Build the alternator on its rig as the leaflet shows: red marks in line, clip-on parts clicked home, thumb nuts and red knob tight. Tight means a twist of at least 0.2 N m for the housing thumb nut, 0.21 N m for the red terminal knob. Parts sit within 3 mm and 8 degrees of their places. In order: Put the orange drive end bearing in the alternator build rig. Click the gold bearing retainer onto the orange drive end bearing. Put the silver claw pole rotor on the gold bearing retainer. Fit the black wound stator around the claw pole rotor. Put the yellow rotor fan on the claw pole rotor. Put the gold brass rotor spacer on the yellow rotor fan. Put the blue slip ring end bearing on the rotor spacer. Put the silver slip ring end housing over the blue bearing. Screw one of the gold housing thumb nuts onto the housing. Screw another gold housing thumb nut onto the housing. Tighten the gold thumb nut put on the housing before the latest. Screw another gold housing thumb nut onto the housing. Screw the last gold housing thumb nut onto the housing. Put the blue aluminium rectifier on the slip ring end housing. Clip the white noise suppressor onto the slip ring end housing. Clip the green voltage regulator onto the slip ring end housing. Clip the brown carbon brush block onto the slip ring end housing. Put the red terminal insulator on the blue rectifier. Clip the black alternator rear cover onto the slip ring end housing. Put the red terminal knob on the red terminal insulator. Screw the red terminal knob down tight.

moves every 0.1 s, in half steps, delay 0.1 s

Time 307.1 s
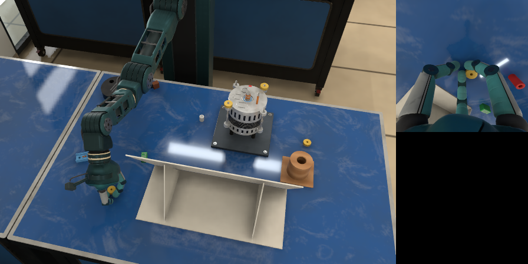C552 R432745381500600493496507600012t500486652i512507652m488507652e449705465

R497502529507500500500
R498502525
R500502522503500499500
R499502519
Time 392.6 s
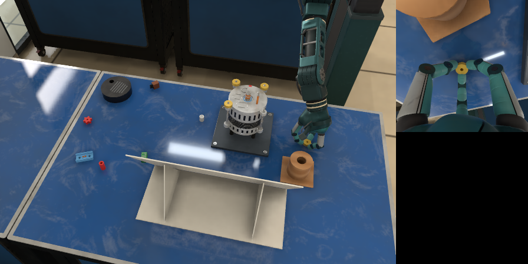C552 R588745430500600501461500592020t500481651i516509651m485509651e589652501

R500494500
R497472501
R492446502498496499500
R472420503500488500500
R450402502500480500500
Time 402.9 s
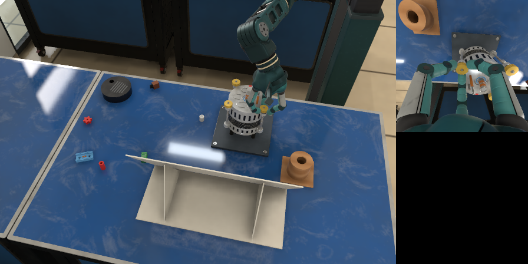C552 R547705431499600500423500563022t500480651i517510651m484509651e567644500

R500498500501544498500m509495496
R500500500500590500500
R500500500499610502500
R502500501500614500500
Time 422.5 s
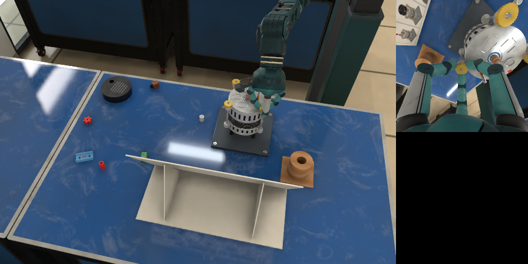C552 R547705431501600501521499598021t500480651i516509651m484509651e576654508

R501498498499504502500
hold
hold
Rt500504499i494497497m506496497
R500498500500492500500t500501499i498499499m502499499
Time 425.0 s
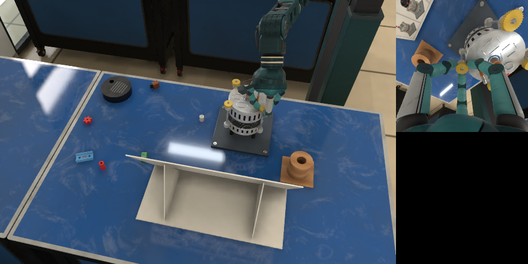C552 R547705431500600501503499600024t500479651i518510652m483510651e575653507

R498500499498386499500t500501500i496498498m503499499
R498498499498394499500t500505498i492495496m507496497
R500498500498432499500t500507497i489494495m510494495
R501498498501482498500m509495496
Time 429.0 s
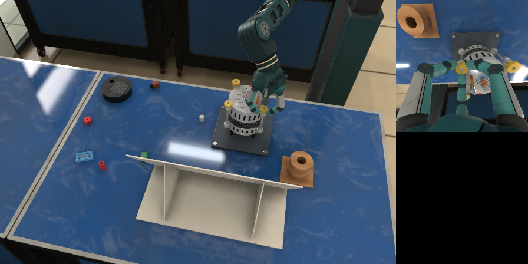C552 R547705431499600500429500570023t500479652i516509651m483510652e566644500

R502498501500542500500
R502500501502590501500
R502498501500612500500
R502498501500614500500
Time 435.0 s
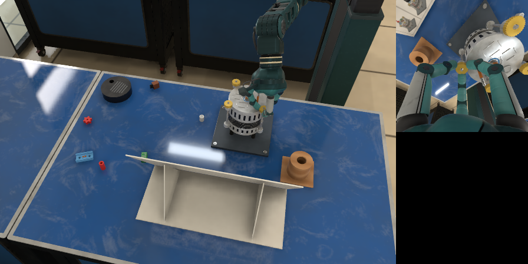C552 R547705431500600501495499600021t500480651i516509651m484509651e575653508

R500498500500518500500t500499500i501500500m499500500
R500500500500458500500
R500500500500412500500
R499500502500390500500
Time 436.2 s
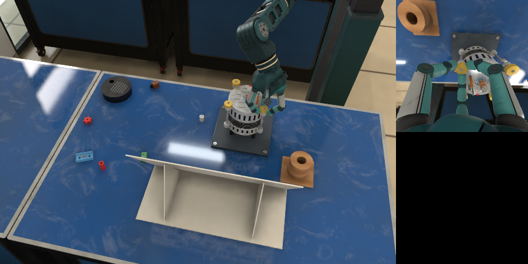C552 R547705431500600500430500572021t500480651i516509651m484509651e567644500

R502498501500614500500t500503499i495497498m507496497
R502500501500614500500i493496497m508496496
R501500498499606502500i494497497m506496497
R501500498499568502500t500501499i498499499m502499499
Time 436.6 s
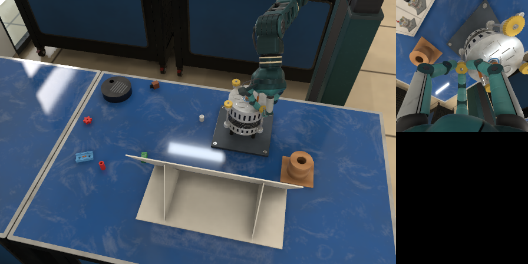C552 R547705431501600500505500600021t500480651i516509651m484509651e575653508

R501500498499518502500t500499500i501500500m499500500
R500500500502458501500
R499500502502410501500
R500500500500388500500
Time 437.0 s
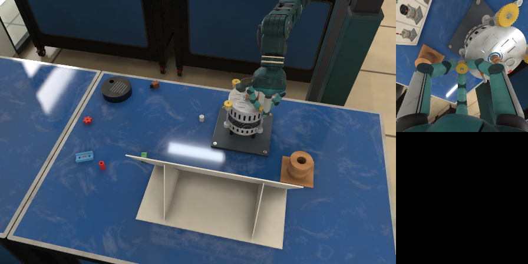C552 R547705431500600500503500600024t500479651i518510652m483510652e577654508

R500500500501386498500t500498501
R500500500501386498500t500502500i496497498m505497498
R500500500499394497500t500505498i492495496m509495496
R500498500499432497500t500507497i490494495m510494495
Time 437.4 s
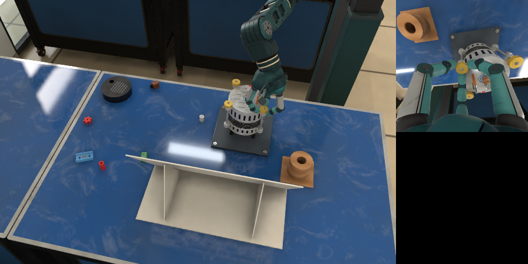C552 R547705431499600501429499570023t500479651i517510651m484509651e569647502

R501498498498482499500t500505498i491495496
R501498498500542500500m508495496
R500498500500590500500
R500498500500612500500
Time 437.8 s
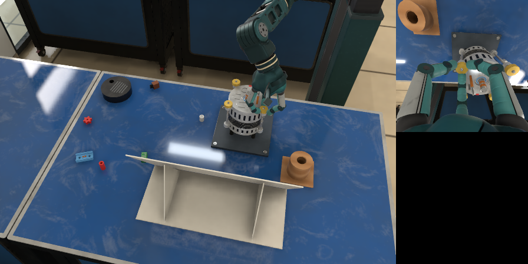C552 R547705431500600501430500571021t500480651i516509651m484509651e567644500

R501500498499614502500
R501500498499614502500
R501498498499608502500
R499498497499568502500
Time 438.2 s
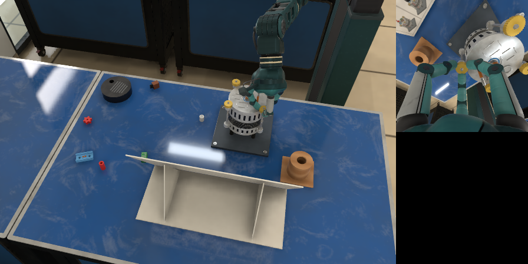C552 R547705431501600500505500600021t500480651i516509651m485509651e575653508

R499498497499526502500
hold
R498498499
Rt500503499i493496497m506496497
Rt500501499i498499499m502499499
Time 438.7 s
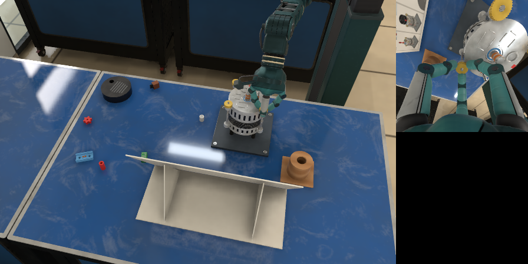C552 R547705431500600500526500597021t500481651i516509651m484509651e578655509

R500498500500490500500t500499500i501500500m499500500
R500500500502452501500
R499500502503412499500
R497500501501390498500
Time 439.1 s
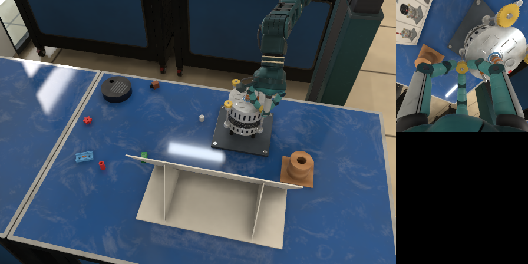C552 R547705431500600500512500599024t500479651i518510652m483510651e577654508

R498500499498384499500t500498501i500500501m499500500
R500500500498384499500t500501500i496498499m504498499
R500500500501394498500t500505498i492495496m508495496
R500498500501434498500t500507497i490494495m510494495
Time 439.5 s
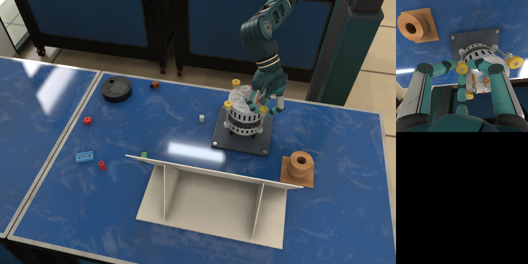C552 R547705431499600500429499570023t500479651i517510652m483510652e569647502

R500498500499482497500
R500498500501542498500
R502500501500588500500
R502500501500610500500t500503499i494497497m508496497
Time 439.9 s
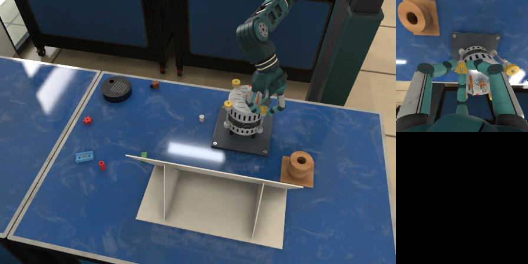C552 R547705431500600501430500572021t500481651i516509651m484509651e566644500

R502498501500614500500t500504498i493496496m509495496
R502500501500614500500t500505498i492496496
R501500498499606502500t500504499i494497497m507496497
R501498498499568502500t500501500i498499499m502499499
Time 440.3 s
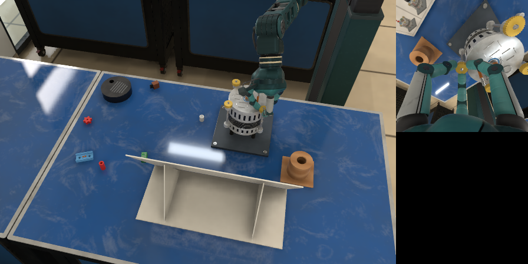C552 R547705431501600500495500600021t500480651i516509651m484509651e575653508

R500498500499518502500t500499500i501500500m499500500
R500500500502458501500
R500502500502412501500
R500502500500390500500
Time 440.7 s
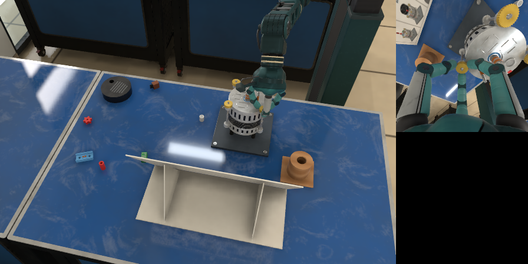C552 R547705431500600500512500599024t500479651i518510652m483510652e577654508

R499500502500386500500t500500502i502501501m501500501
R497500501500386500500t500502502m499501501
R498500499501392498500t500503501
R501498498499432497500t500502499i497498499m503498499
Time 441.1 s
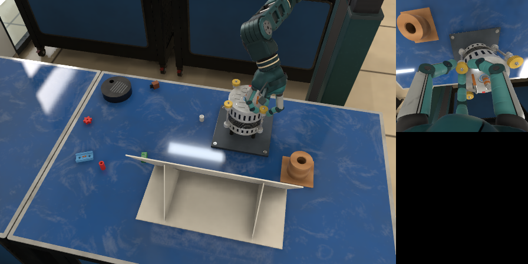C552 R547705431499600500436499577025t500479653i519511652m482510652e569647502

R500498500498484499500t500505497i492496497m508495497
R499500502500544500500t500506496i490494495m511494495
R499500502502588501500t500504498i494496497m508495496
R501500503500610500500i495497498
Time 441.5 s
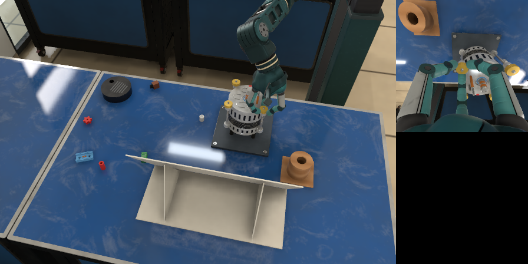C552 R547705431500600500430500572022t500481652i516509651m483510652e567644500

R502500501500614500500t500506498i495497498
R500500500500614500500t500507497i493496497m508495496
R500500500499608502500t500507497i494496497m506496497
R501500498499570502500i493495497m507495497
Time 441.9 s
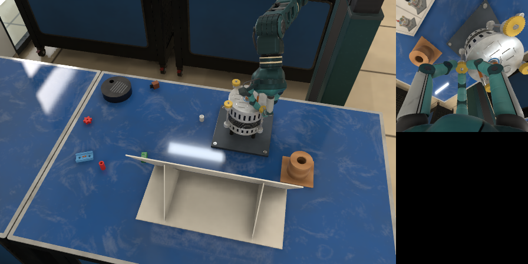C552 R547705431501600501505499600021t500481652i516509651m484509652e575653507

Rt500505498i495496498m505496498
Rt500506498i494495497m506495497
Rt500506497i492494496m508494496
Rt500505498i494495497m506495497
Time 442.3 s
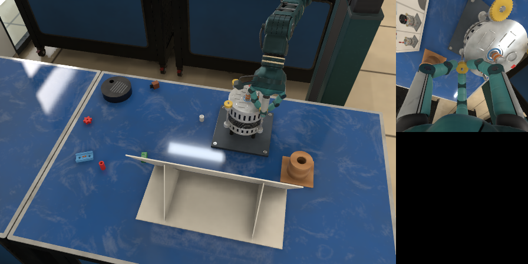C552 R547705431500600500525500597022t500481652i517510652m484509652e578655508

Rt500502499i498498499m502498499
R499502502500492500500t500499500i501500500m499500500
R499504502500454500500t500498500i501501500m499501500
R499504502500412500500t500498500i502501500m498501500
R500502500500390500500t500498500i502501500m498501500
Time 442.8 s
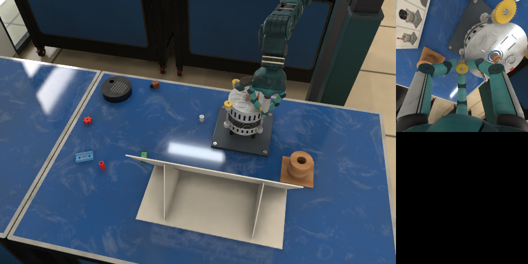C552 R547705431500600500512500599024t500479652i518510652m483510652e577654508

R498500499499386497500t500497500i504502500m497502500
R498500499499386497500
R498500499499394497500t500499500i504502501
R493500503500432500500
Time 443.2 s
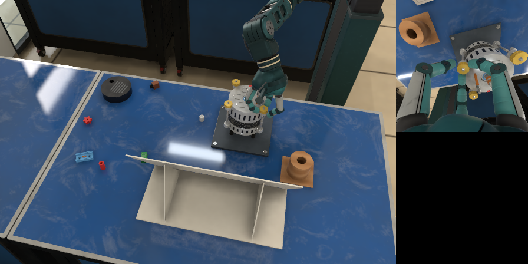C552 R548705431500600500436500577031t500476652i521512652m480512652e569647502

hold
R481500507i499499500
hold
Rt500502501i499500500m501499501
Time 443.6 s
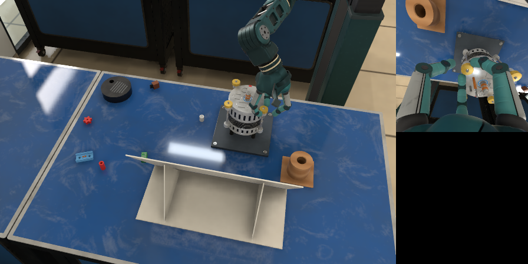C552 R550705431501600500416501554033t500476652i524514653m480512652e566642498

Rt500504501m503498501
R479500503t500505500
Rt500506500m505497500
R480502501499498504500t500503499i498499499m503498499
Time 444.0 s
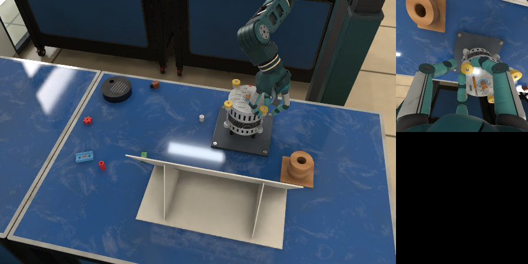C552 R550705431502600500416502555030t500480653i525514653m481511653e566642498

Rt500509496i485492494m513492493
Rt500520488i469482482m528484480
Rt500529479i457475466m541476463
Rt500530477i459476464m539477462
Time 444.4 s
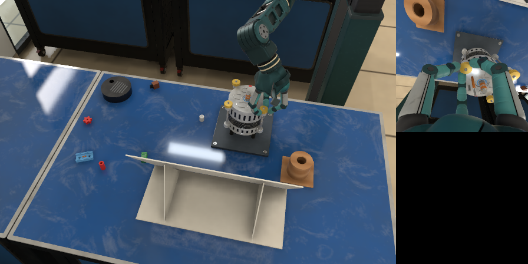C552 R549705431501600500416501554021t500487650i522513652m485509652e565642498

Ri459476465
R486498500501508503500t500528479
R486500500501548503500i459476465m538478463
R486500500501582503500
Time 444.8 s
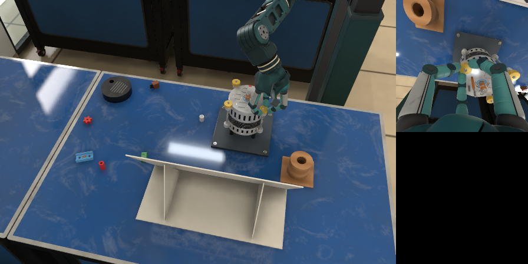C552 R549705431501600500417501555017t500489649i520512651m487508650e566642498

R486498503499566502500
hold
R488498504500508500500
hold
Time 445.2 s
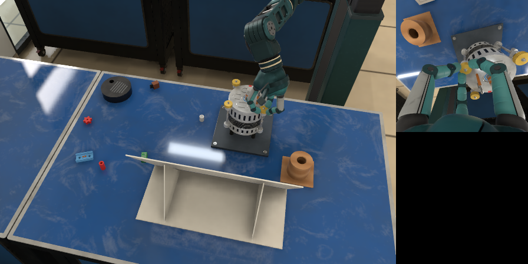C552 R549705430500600500443500582016t500489649i520512651m487508650e570649503

hold
Rt500522486i467481477m531481475
Rt500508496i487493495m512493494
Rt500499500i500500501m500500501
Ri501500500m499500500
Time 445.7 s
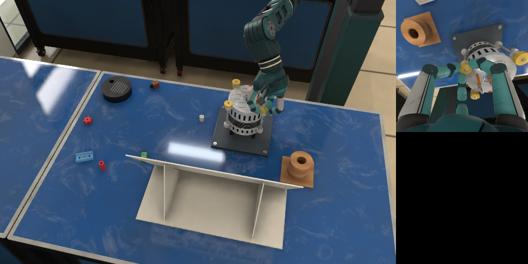C552 R549705430500600500444500583017t500489649i520512651m486508651e570649503

Rt500500499i501501499m499500499
Rt500500499i502501499m499500499
Ri502501500m499501499
Rt500501498i501500500
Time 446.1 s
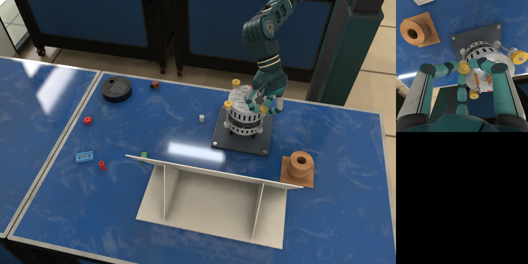C552 R548705431500600500444500583024t500484650i522513651m483510651e570649503

Rt500502498i499499500m500500499
Ri497499500
R496500502t500503498
Rt500504498i498499500m501499499
hold
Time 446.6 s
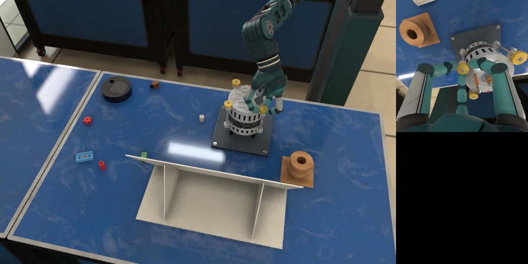C552 R548705431500600500444500583025t500483649i520512651m482510651e570649503

R496500502500494500500t500505498
R496500502502456501500
R496500502502420501500t500505498m502499500
R496500502500436500500
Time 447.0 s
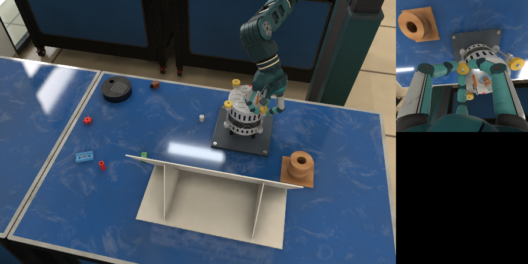C552 R548705431500600500434500575023t500483649i520511651m482510650e568647502

Rt500506498
hold
hold
Rt500496502i500500501m499501501
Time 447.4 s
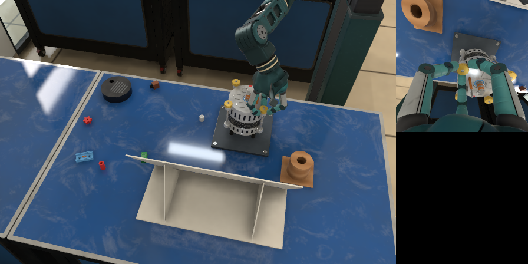C552 R548705431500600499416500554024t500484649i520511651m481511651e565642498

Rt500494503i495497501m498501501
R498500503t500502499i493496497m507496497
Rt500520490i476486484m526485484
Rt500532480i465480469m537478469
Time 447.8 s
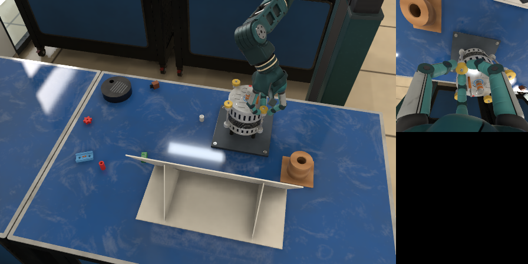C552 R547705431500600500416500554022t500481651i516509651m483510651e565642498

Rt500526486i471483479m530483479
R502498501500506500500t500528483i469482475m533481474
R499500502500546500500t500530480i465480470m536479469
R499500502500580500500t500533477i462478465m539477464
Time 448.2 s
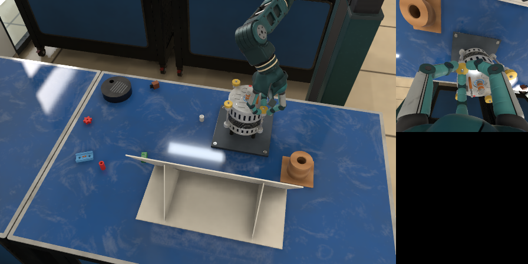C552 R547705431500600500419500559019t500483651i515509650m484509650e565642498

R499498502500562500500i463478466
R500498500500526500500m538478465
hold
hold
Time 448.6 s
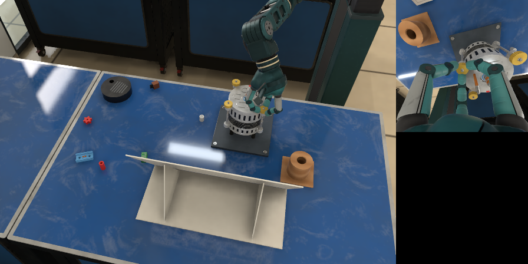C552 R547705431500600500445500583018t500484650i515509650m485509650e569648503

hold
hold
R499498502500528500500
R499498502500548500500
R500498500499538502500
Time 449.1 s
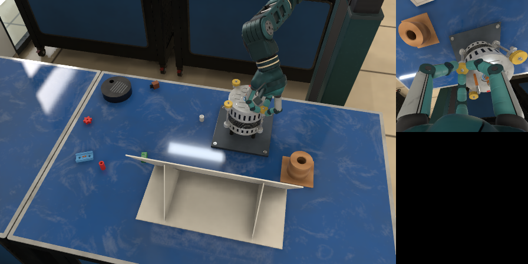C552 R547705431501600500450500587018t500483650i515509650m485509650e570649504

hold
hold
hold
R499498502500528500500
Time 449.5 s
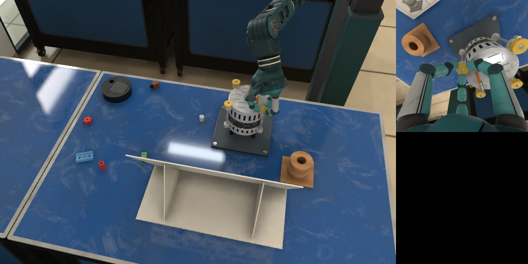C552 R547705431500600500464500593018t500484650i515509650m485509650e572651506

R499498502500550500500
R500498500500540500500
hold
hold
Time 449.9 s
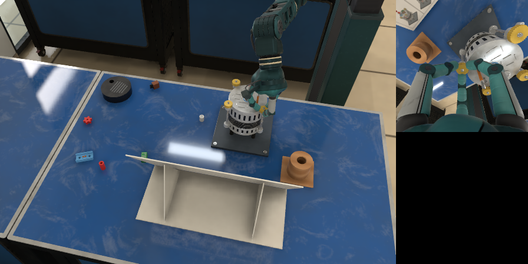C552 R547705431500600500485500599018t500484650i515509650m485509650e574653507

Rm539479465
Rt500526484i470482477m532483476
Rt500509496i488493494m512493494
Rt500499500i500500501m500500501
Rt500499500i501500500m499500500
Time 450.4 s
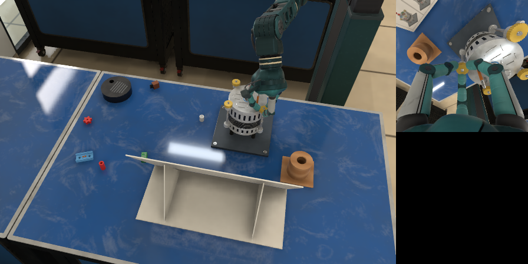C552 R547705431500600500486500599019t500483651i516509650m484509651e574653507

Rt500499499i501501499m499500499
Rt500499499
Rm500500499
hold
hold
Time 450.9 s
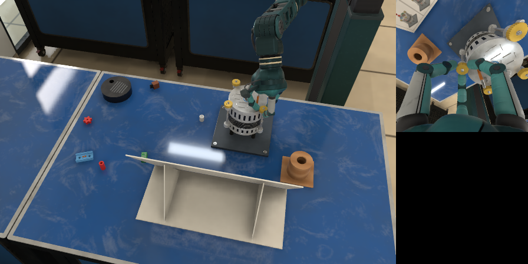C552 R547705431500600500487500599025t500480650i518510650m482511650e574653507

hold
R501474503t500495501i504502501m496502501
R501448503t500494501i507504501m495503501
R500430500t500494502i506503502m495503502
R500428500
